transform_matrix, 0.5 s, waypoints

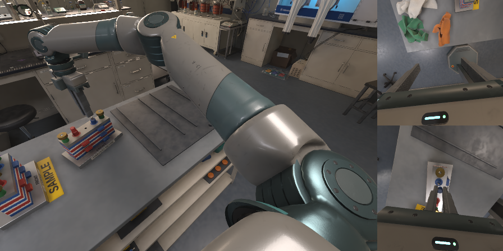R 759 -117 170, -1 0 -100, -96 -26 1, 15. L 385 380 379, -1 -1 -100, 0 -100 1, 128. Base. Head -43 42. Camera 117 -54 570, 53 -51 -67, -69 -73 0
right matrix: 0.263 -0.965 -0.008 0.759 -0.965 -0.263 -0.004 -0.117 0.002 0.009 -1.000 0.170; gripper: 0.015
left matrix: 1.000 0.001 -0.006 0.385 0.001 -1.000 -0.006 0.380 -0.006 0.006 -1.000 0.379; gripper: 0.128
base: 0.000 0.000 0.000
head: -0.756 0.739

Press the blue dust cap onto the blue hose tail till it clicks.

right matrix: 0.277 -0.961 0.001 0.765 -0.961 -0.277 -0.003 -0.111 0.004 0.000 -1.000 0.167; gripper: 0.007
left matrix: 1.000 0.001 -0.006 0.385 0.001 -1.000 -0.007 0.378 -0.006 0.007 -1.000 0.380
head: -0.754 0.739
